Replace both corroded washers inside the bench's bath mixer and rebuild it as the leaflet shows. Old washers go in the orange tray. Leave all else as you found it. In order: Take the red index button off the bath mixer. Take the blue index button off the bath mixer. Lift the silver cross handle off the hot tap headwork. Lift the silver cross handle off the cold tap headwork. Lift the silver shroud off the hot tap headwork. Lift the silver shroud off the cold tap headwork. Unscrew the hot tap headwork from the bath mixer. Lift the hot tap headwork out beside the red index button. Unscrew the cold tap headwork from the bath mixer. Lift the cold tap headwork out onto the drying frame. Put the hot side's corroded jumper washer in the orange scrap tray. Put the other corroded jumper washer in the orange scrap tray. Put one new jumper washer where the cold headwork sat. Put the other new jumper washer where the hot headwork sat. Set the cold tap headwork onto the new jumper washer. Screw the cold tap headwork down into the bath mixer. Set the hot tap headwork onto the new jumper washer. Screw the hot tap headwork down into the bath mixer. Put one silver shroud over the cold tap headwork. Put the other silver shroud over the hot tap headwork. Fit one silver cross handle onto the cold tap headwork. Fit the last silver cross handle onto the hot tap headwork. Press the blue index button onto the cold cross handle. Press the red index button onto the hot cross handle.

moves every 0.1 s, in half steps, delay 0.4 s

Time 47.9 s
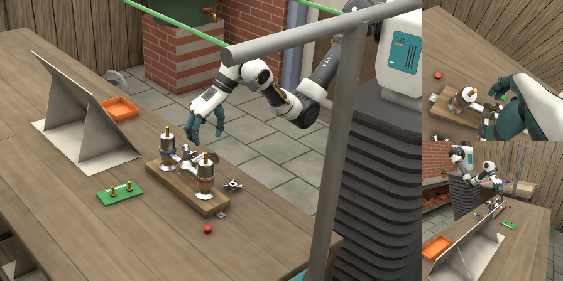C530 R501686570501600501417501444051t515514624i523580625m506580625r490540565l479539558e572686618

hold
hold
hold
R504518502
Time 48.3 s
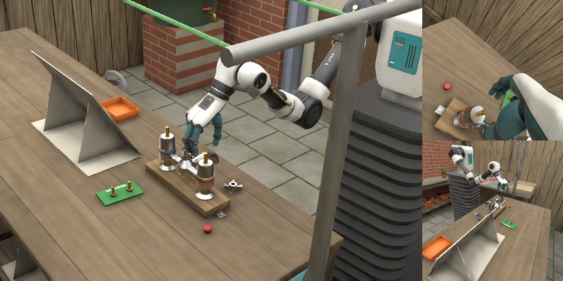C530 R500686563500600500422500438057t515511624i524583625m506583625r490540566l479539559e572683613

R506540503
R506560501
R504566500
R504558500
R502542500t500507500i500494500m500494500
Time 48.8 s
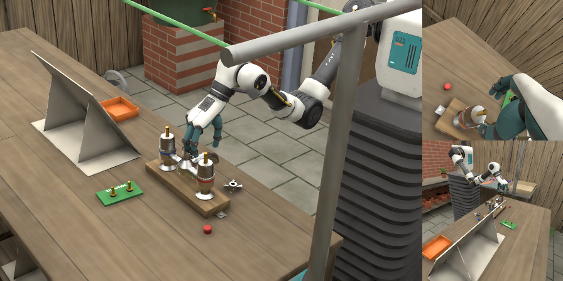C530 R500690563500600500421500438057t515511624i524583625m506583625r490540566l479539559e574685614

R502522498t500513500i500488500m500488500
R502508498i500488500
Rt500501500i500499500m501500500
Rt501507498i500500499m500500499r500500499l500500499
